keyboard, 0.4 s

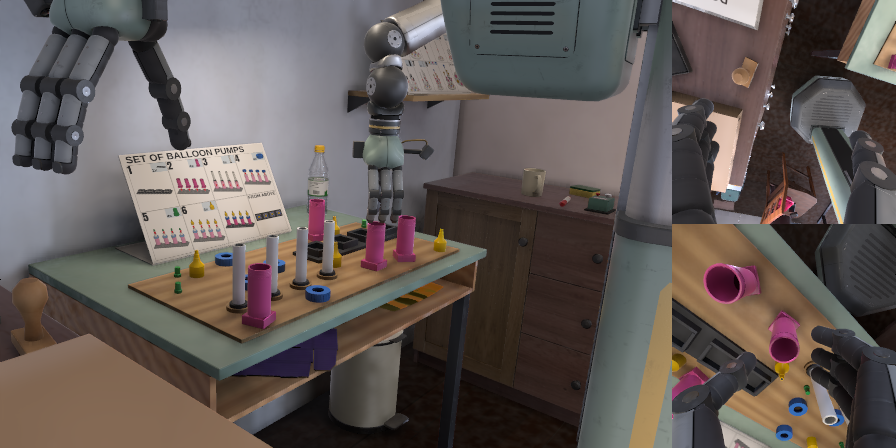R 97 272 1122, 0 100 -1, 12 -1 -99, 53, tips 0 -37 145, 23 34 146, 0 34 146, -23 34 146. L -185 75 519, 0 100 0, 47 0 88, 126, tips 0 76 145, 23 -74 147, 0 -74 147, -23 -74 147. Base. Camera 398, 1 26 96, 100 -5 0

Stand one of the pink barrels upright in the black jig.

R> a2 f9 w2 x8 thumb 0 6 0 index 0 -5 0 middle 0 -5 0 ring 0 -5 0
